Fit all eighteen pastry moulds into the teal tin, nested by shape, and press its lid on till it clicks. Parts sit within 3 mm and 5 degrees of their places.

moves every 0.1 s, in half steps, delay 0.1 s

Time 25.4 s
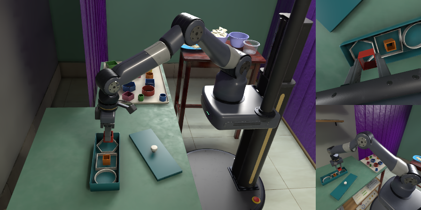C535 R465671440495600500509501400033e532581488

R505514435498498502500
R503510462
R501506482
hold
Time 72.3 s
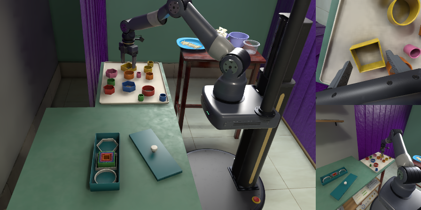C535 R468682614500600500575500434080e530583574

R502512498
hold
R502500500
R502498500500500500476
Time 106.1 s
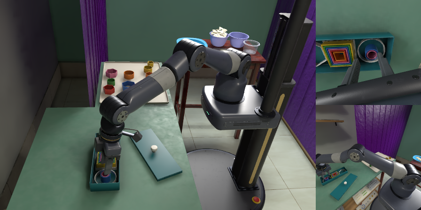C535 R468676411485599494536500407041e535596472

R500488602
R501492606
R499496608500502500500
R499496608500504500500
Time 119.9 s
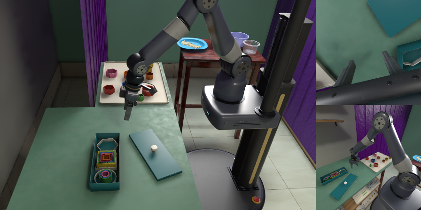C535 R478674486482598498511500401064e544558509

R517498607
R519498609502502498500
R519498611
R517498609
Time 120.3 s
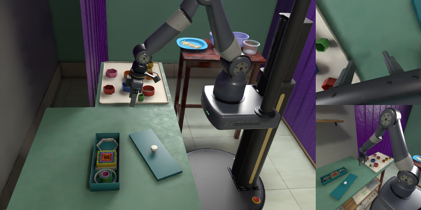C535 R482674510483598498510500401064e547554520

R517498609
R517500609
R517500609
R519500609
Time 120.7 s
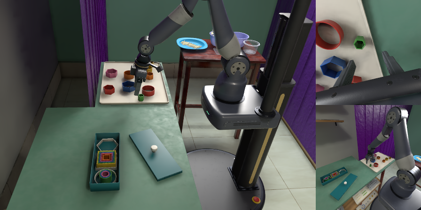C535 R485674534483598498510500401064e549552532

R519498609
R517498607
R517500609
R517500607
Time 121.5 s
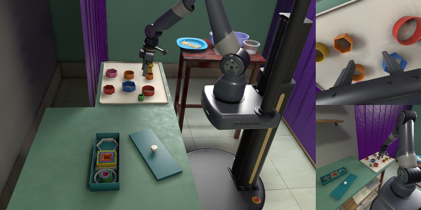C535 R492674582482598497510499400064e552553554

R517506605502500498500
R516510601
R515514587
R511514567
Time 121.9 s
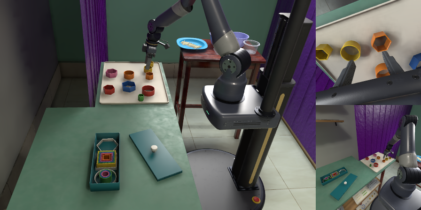C535 R495676604483598497510499400064e551558566

R507512542
R504508522
hold
hold
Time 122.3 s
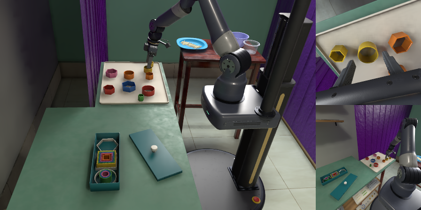C535 R496678613483599498510499400064e551562573

hold
hold
hold
R500500496
hold
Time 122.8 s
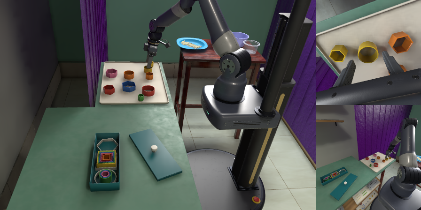C535 R496678613483599498510500400064e551562573

hold
hold
R502506500
R500516500
R500524500500500502500
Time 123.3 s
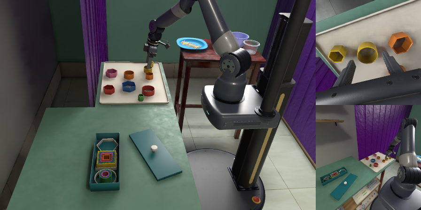C535 R496679613483599498510500400064e550562573

R500526500
R502520498
R502512498
hold
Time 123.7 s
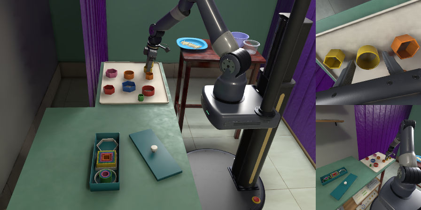C535 R496684613482598498510500400064e549565575

hold
R500500500500500500476
hold
hold
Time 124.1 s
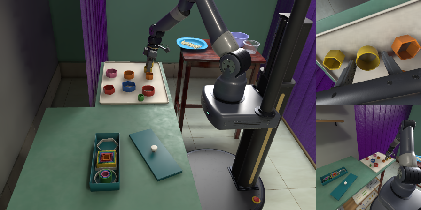C535 R496685613482598498510500400056e548565575

R502498498
hold
hold
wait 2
R500486500
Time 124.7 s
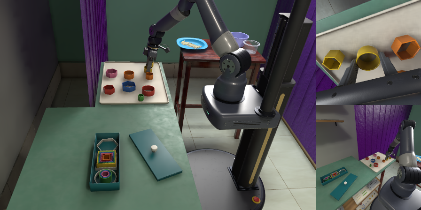C535 R496685612482598498510500400049e548565575

R500470500
R500452494
R499440482
R494444450
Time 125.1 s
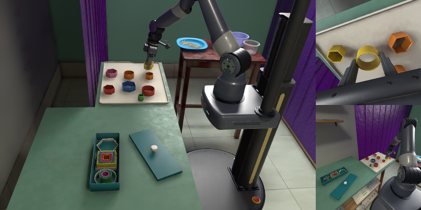C535 R496677612482598498510500400049e551562573

R490460421
R486476405
R486488399
R486494397
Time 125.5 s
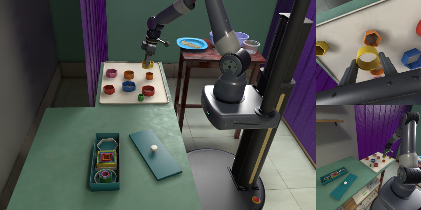C535 R493669594482598499510500400049e554555561

R484496397
R484498397
R485498395
R486500397
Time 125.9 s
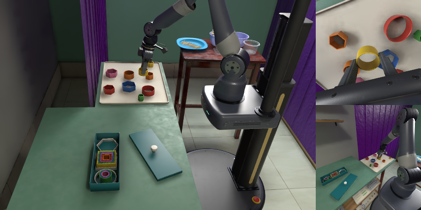C535 R490669571483598499510500400049e554551550

R486500399
R486500397
R486498397
R484498399
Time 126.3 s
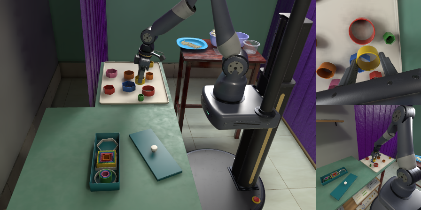C535 R487669548483598499510500400049e553550540

R484498397
R486498397498498502500
R486500399
R486500399
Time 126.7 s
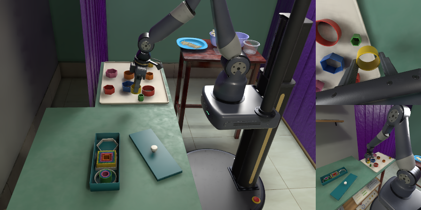C535 R484669525482598499510500401049e552550530

R486500397
R486498399
R484498397
R486500399
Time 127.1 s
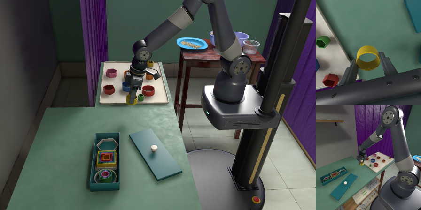C535 R481669502482598499510500401049e550552520

R486500397
R486498397
R484498397
R486500399
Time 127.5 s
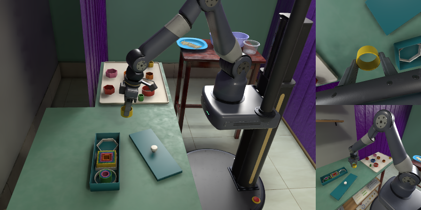C535 R477669479482598499510500401049e546556509

R486500401
R486498399
R486498401
R486498401
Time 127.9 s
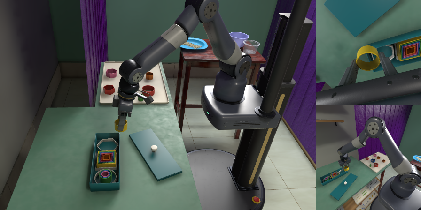C535 R474669456482598499510500401049e543563497

R484498397
R484500397
R486502399
R486504399
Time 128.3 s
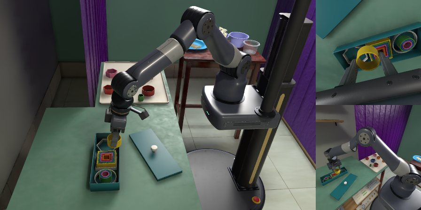C535 R471669433482598499510500401049e540574485

R486510405
R489516417
R490518431
R492516452
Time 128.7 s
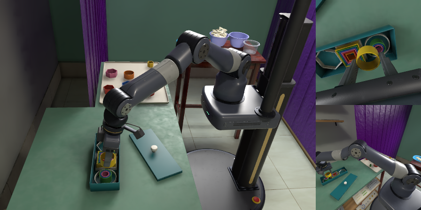C535 R468672413482598499510500401049e537591473

R496512474
R499504490
hold
hold
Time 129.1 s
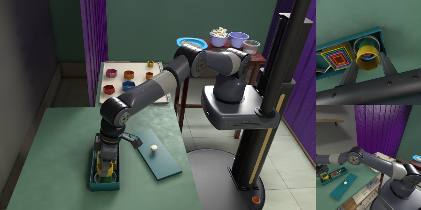C535 R467675407482598498511500401049e535602469

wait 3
R502496504
R502496506
hold
hold
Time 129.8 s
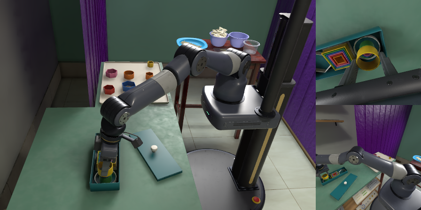C535 R468674407482598498511500401049e535601469

hold
R502500502
R500504502
R500508500
R500508502
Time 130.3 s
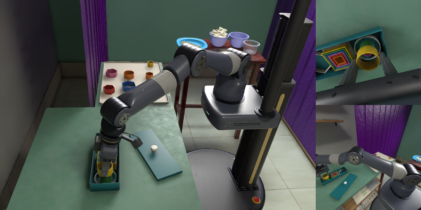C535 R467675407482598498511500401049e535601469

R502508502
R502506502
R502508502
R500508502
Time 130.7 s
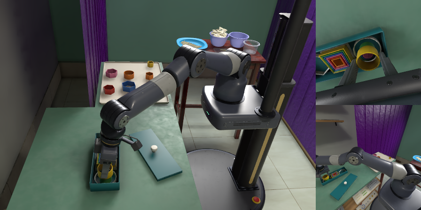C535 R467678407482598498511500401049e535603469

R500508502
R502508502
R502508502
R502508502
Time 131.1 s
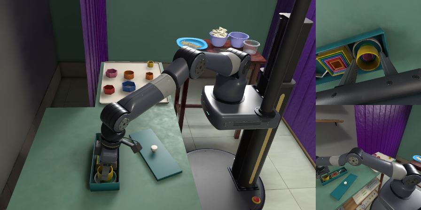C535 R467680407482598498511500401049e535604468

R502508502
R502508502
R502508502
R500508502
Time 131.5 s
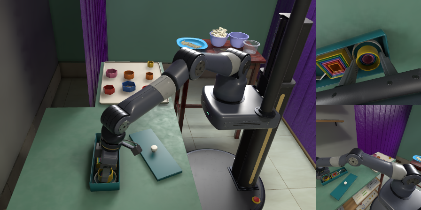C535 R467682407482598498511500401049e534605468

R500508502
R502506502
R502504502
hold
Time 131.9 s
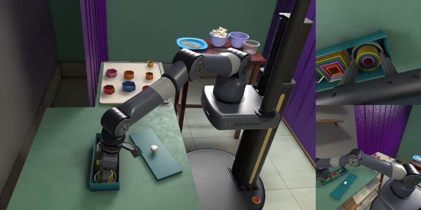C535 R467685407482598498511500401049e534606468

hold
hold
R502498502500500500510
R502498502500500500508
hold
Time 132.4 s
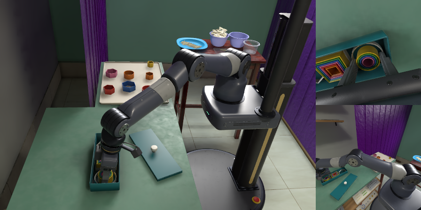C535 R467685407482598498511500401055e534606468

hold
R500492502
R500480502
R502462504
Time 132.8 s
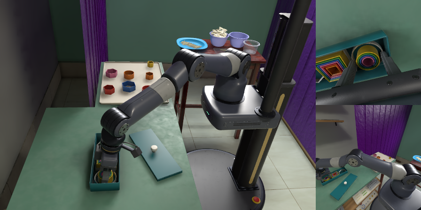C535 R467684407482598498511500401057e534606468

R502442504
R501440516
R502458544
R504476576
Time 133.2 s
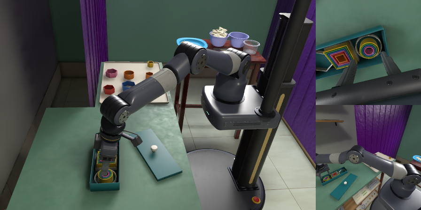C535 R467673410482598498511500401057e535600469

R506486596
R505492606500500500515
R505496608
R505496608
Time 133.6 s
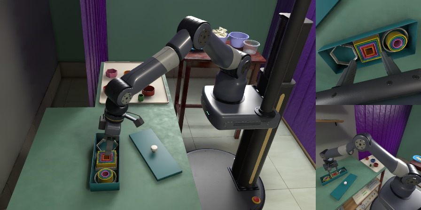C535 R467671431482598498511500401057e537581481

R505496608
R505496610
R505498610
R505498606
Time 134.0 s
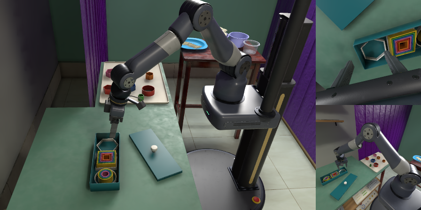C535 R468671455482598498511500401072e538569494

R505498610
R505498610
R505498610
R505498608
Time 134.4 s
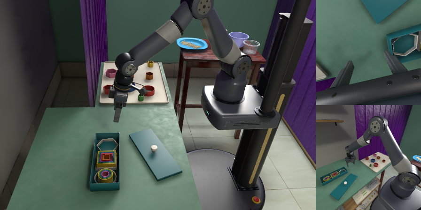C535 R468671479482598498510500401072e540562506

R505498610
R505498608
R505498610
R505498608
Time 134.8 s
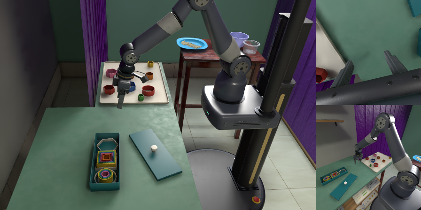C535 R469671503482598498511499401072e541558517

R505498608
R503498610
R503500608502502498500
R505500610
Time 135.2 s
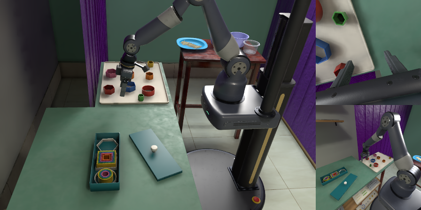C535 R469671526482598498510499401072e542556528

R505500606
R505498608
R505498610
R505500608
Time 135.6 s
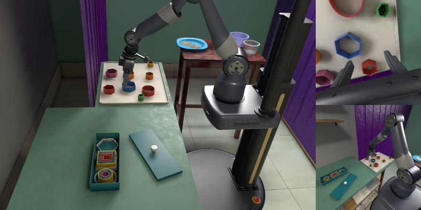C535 R469671550483598498510500400072e541557539

R505500608
R505504606
R504510604
R504518600
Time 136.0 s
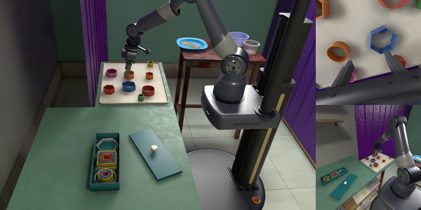C535 R470672574483598498510500400072e541560551

R505524586
R503526562
R501520540
R502512520
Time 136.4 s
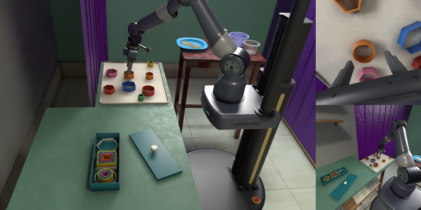C535 R470677591483598498510500400072e538565561

R503504508
hold
hold
hold
hold
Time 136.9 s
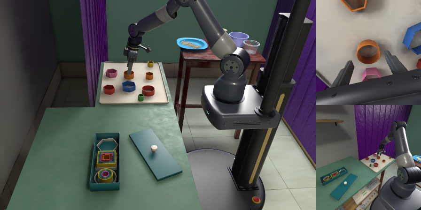C535 R470678593483598498510500400072e538567563

R502500496
hold
hold
hold
R500508500
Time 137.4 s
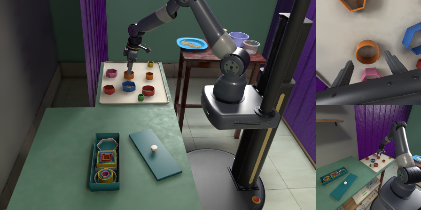C535 R470678592482598498510500400072e538567563

R502516498
R502522498
R502524500
R500520500500500502500
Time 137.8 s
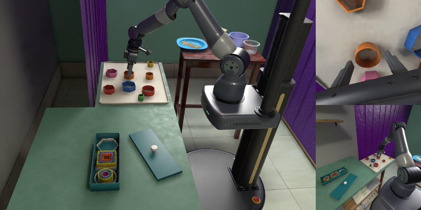C535 R470682592483598498510500400072e536568563

R502512500
hold
R502500500
R500498500500500500476
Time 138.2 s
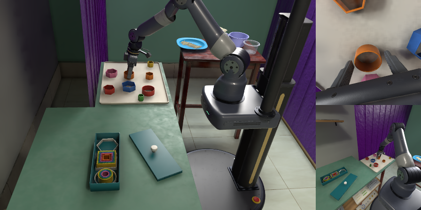C535 R470685592482598498510500400072e535570564

hold
hold
hold
hold
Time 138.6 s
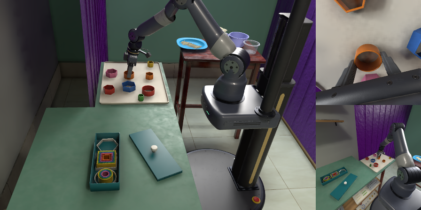C535 R470685592482598498510500400057e535570564

hold
R502498500
R502488500
R502472498
R501452492
R501438482
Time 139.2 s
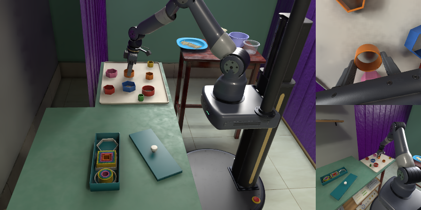C535 R470681592482598498510500400057e536568563

R500444452
R500460420
R498476402
R498486398
